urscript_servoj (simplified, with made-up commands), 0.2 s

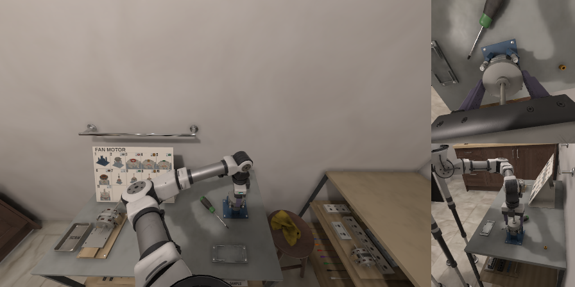R joints -29 79 91 115 101 94 20, 628 -214 110, 0 0 -100, 97 -26 0, 74. Torso joints 665. Base. Camera 255 -20 713, 79 -19 -58, -23 -97 0
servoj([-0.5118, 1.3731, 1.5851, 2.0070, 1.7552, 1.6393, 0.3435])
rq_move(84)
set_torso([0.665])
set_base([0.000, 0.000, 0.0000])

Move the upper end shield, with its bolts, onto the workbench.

servoj([-0.5113, 1.3783, 1.5778, 2.0090, 1.7474, 1.6440, 0.3418])
rq_move(107)
set_base([0.000, 0.000, -0.0001])
